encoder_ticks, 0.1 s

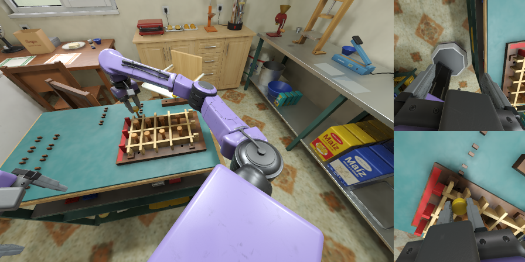R joints 87 34 110 66 -51 -133 81, 622 -255 137, 0 -1 -100, -4 -100 1, 30. L joints 159 33 52 116 -9 -95 115, 369 111 251, 0 0 -100, 48 -88 0, 94. Torso joints 671. Base. Head -52 52. Camera 96 -60 560, 38 -49 -78, -79 -61 0
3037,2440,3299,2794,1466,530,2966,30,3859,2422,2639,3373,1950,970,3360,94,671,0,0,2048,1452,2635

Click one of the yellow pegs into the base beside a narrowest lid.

2988,2446,3321,2811,1411,566,2943,0,3860,2423,2639,3373,1950,969,3360,94,670,0,0,2048,1453,2635
